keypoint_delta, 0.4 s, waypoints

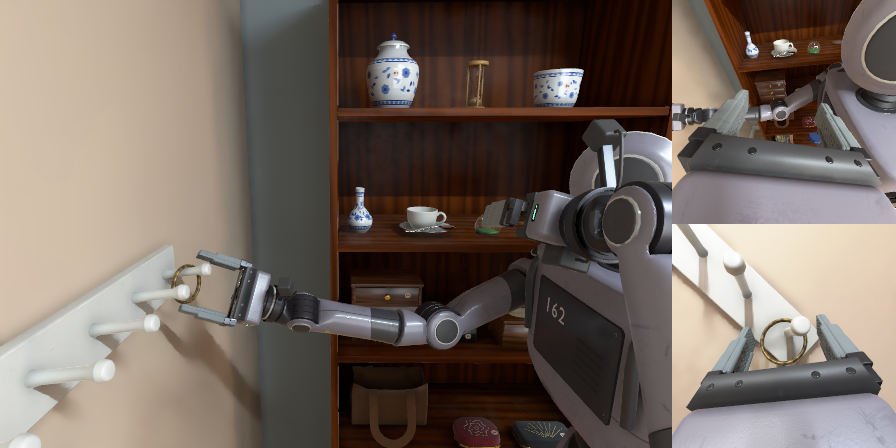R -242 246 639, -85 -43 -31, 17 -78 61, 86. L 249 116 491, 1 24 97, 96 27 -8, 94. Camera 275, 0 22 98, 100 0 0

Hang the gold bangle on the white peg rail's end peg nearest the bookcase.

R557503507 L500500500
